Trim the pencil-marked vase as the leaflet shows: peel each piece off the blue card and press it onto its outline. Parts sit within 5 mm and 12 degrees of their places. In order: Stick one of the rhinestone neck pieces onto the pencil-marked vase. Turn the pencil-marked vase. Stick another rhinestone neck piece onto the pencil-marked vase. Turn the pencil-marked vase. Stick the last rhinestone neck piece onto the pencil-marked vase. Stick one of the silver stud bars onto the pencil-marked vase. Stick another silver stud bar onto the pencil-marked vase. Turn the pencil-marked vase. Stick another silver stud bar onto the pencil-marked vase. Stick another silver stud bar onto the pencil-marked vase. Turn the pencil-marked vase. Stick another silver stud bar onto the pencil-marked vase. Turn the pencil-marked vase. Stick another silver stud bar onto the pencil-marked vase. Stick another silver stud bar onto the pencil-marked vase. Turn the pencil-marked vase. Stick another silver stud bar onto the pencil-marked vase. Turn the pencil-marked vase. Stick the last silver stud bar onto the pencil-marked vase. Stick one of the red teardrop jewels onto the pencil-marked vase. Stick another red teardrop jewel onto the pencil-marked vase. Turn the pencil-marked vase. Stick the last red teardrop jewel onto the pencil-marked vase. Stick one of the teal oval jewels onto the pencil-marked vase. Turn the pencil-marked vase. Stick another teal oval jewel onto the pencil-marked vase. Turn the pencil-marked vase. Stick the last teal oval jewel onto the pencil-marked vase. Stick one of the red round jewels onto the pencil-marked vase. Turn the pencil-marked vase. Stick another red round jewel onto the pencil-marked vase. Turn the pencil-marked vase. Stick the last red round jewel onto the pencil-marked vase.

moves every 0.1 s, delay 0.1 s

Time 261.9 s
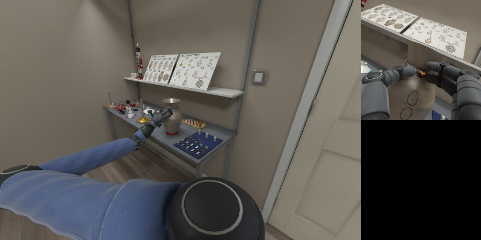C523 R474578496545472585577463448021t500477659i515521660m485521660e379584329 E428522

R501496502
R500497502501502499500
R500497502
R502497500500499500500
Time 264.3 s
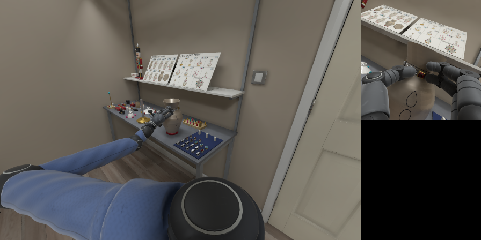C523 R474578496544472585577463448021t500477659i515521660m485521660e380585330 E428522

R500497502501502500500
R502497500500499500500
R504497498498496500500
R502497499499499500500m500499500
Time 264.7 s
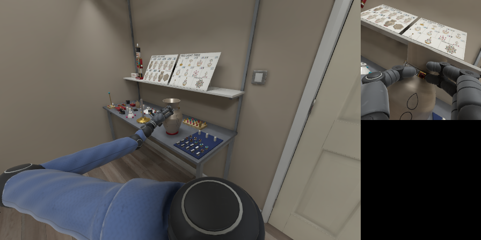C523 R474578497544472586577463448021t500477659i515521660m485521660e380585330 E428522

R499498500502503500500
R499499500501501500500
R503498498499496501500
R503497498499497500500
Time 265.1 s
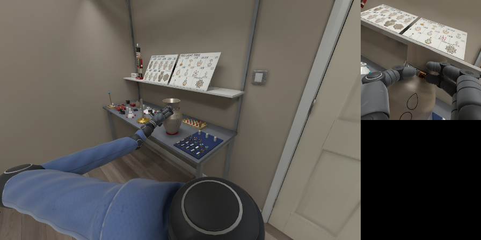C523 R474578497544472586577463449021t500477659i515521660m485521660e380585330 E428522

R501498499500501500500
R499499499501502500500
R499500497e500501500
R499501496e500501500
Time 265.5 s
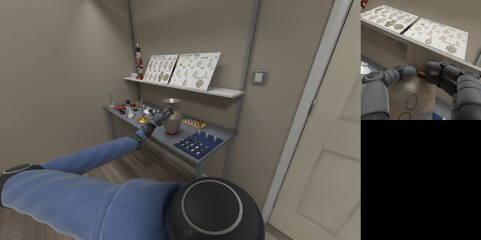C523 R474578497543472586577463449021t500477659i515521660m485521660e380585330 E428522

R499501496
hold
hold
hold
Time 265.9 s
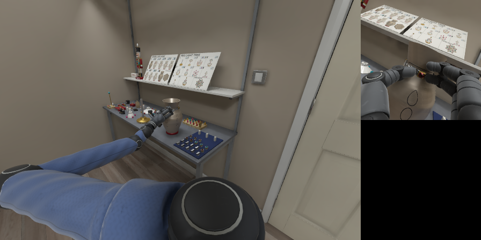C523 R474578496543472586577463449021t500477659i515521660m485521660e380584329 E428522

R502497499
R503497499
R503496500
R501496502500501500500
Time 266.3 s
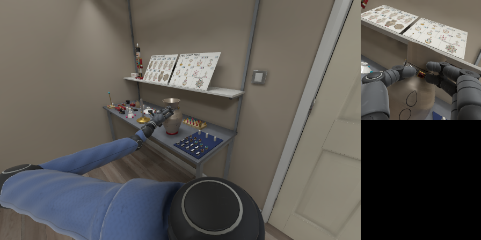C523 R474578496543472586577463449021t500477659i515521660m485521660e380584330 E428522

R500496503501502499500
R499497502501503499500
R502497500500499500500
R504497498499495501500
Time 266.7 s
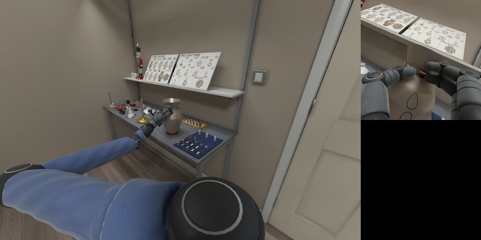C523 R474577497545471584576463447020t500478658i515521660m485521660e380585330 E428522

R503497499500498501500m500501501
R499498500501503500500
R499498500500501500500
R503498498499497500500
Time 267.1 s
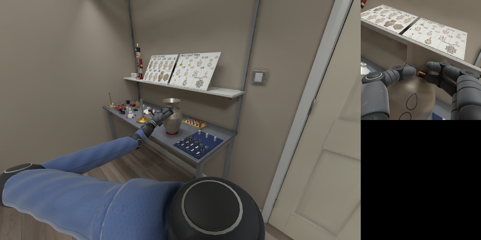C523 R474577497545472585577463447021t500477659i515521660m485521660e380584331 E428522

R503498498
R501499499500501500500
R499499498
R499499497m500499500e500500500
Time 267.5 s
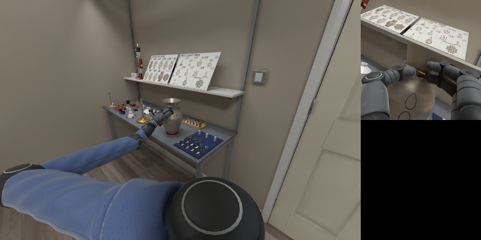C523 R474577497543472586577463449021t500477659i515521660m485522660e380584330 E428522

R499500496e501503500
R499501496501500500500e501502501
Re501503501
hold
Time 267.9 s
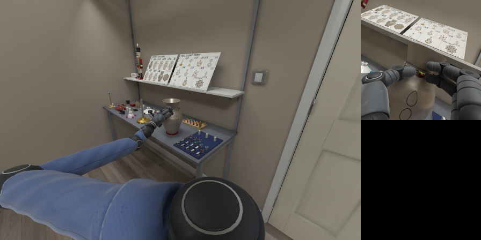C523 R474579496543472586577463449021t500477659i515521660m485521660e380584329 E428522

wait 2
R502498499
R503498499
R503497501
R501496502
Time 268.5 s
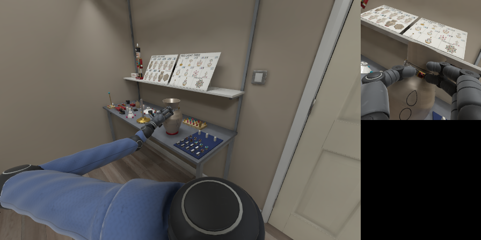C523 R474579496543472586577463449021t500477659i515521660m485521660e380585330 E428522

R500496503500502500500
R499497502501503500500
R502497500500499500500m500501500
R504497498499495501500
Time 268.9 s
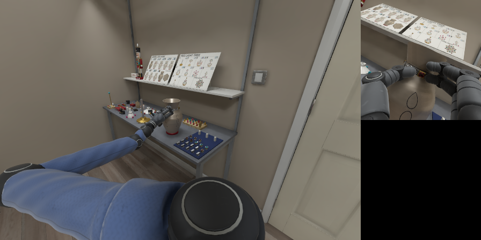C523 R474578497545472585576463447021t500477659i515521660m485521660e380584331 E428522

R503497499500499500500
R499497500501504499500
R499498500500501500500
R502498498499496501500
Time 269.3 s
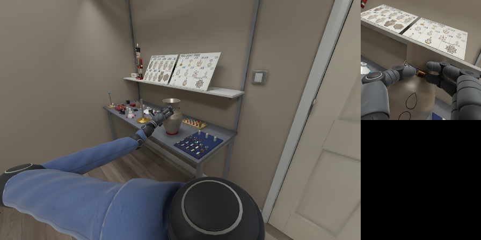C523 R474578497545472585576463447021t500478658i515521660m485521660e380585331 E428522

Rm500499500
R501499499500501500500
R499499499
R499499497
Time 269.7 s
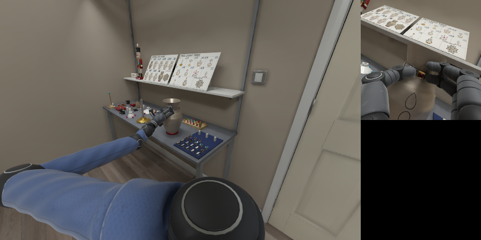C523 R475578497542473587578463450021t500477659i515521660m485521660e380584330 E428522

R500500496e500503499
R500501495501500500500e500503499
R499501497
hold
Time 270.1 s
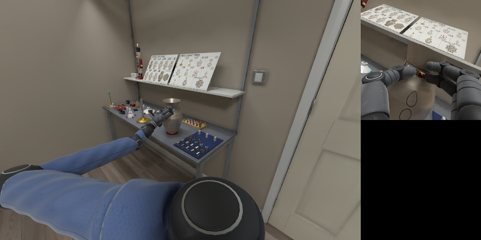C523 R474578496544473586577463449021t500477659i515521660m485521660e380585329 E428522

hold
hold
R502497499
R503496500
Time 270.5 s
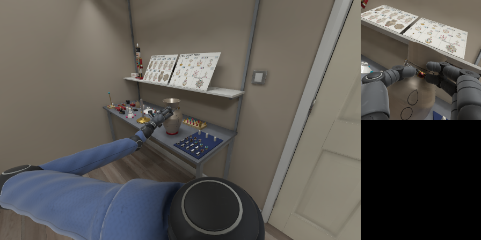C523 R474579496544472586577463449021t500477659i515521660m485521660e380585329 E428522

R503495501500500499500
R502495502
R501496502501501500500
R500497502501502500500
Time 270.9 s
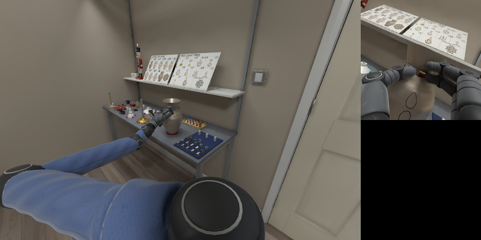C523 R475578497543472586577462449021t500477659i515521660m485521660e380585330 E428522

R502497500500499500500
R504497498498496501500
R503498499500499500500m500501500
R499498500502503499500
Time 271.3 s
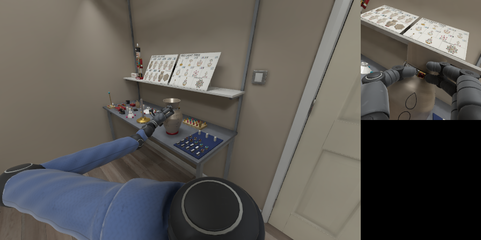C523 R475577497542473586578463450021t500477659i515521660m485521660e380585331 E428522

R499499500501501500500
R503498498498497501500
R503497498499497501500m500499500
R501498499501501500500e501500503
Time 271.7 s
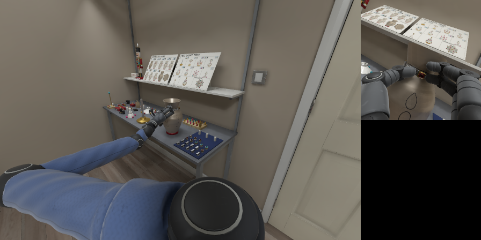C523 R475578497542472586578463450021t500477659i515521660m485522660e380585330 E428522

R499499499
R499499497
R500500496
R500501496
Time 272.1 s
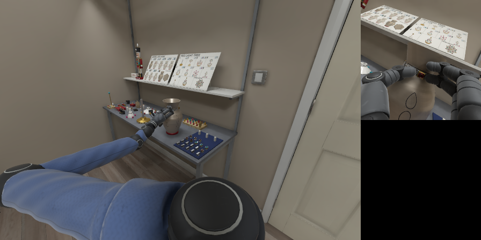C523 R475578497543472586577463449021t500477659i515521660m485521660e380584330 E428522

hold
R500499498
hold
hold
hold
